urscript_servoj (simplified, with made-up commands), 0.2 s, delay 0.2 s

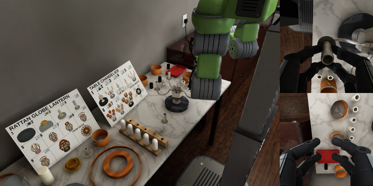R joints 45 -9 89 33 118 150 -17, 393 -510 328, 0 0 -100, 0 100 0, 22, tips 18 -19 147, 18 19 147, -18 19 147, -18 -19 147. L joints -62 -21 60 65 131 132 18, 258 -140 179, 0 0 -100, 100 8 0, 13, tips 18 15 146, 18 -14 145, -18 -5 145, -18 5 145. Torso joints 826. Base. Camera -187 847 923, 57 -58 -58, -75 -65 -8
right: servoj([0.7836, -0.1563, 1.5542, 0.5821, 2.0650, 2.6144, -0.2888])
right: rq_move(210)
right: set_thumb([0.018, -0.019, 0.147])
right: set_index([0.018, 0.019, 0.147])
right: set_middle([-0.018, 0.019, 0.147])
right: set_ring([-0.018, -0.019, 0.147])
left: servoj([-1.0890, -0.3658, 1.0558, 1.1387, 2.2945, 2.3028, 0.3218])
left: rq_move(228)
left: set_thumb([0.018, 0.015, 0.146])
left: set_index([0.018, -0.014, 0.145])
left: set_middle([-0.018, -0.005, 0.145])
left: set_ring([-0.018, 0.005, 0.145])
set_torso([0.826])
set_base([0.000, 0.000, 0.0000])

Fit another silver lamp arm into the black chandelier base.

right: servoj([0.7832, -0.1555, 1.5535, 0.5818, 2.0649, 2.6143, -0.2884])
right: rq_move(211)
right: set_thumb([0.018, -0.020, 0.146])
left: servoj([-1.0876, -0.3600, 1.0339, 1.1408, 2.3118, 2.2801, 0.3354])
left: rq_move(221)
left: set_thumb([0.018, 0.017, 0.146])
left: set_index([0.018, -0.015, 0.146])
left: set_middle([-0.018, -0.006, 0.145])
left: set_ring([-0.018, 0.006, 0.145])
set_base([0.000, 0.000, 0.0002])
